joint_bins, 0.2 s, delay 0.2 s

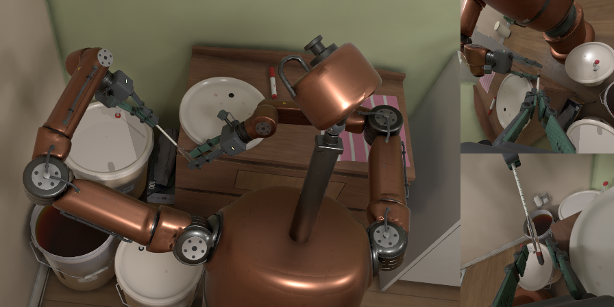R joints 105 31 -83 95 -68 35 -8, 474 272 770, -17 72 -67, 96 -2 -27, 46. L joints -28 106 57 97 149 -90 27, 511 417 896, -6 -68 -73, -19 73 -66, 5. Torso joints 143. Camera -402 246 2173, 54 -5 -84, 8 -99 11

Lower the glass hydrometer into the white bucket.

131 139 129 135 135 130 124 85 123 113 139 139 104 121 129 4 128
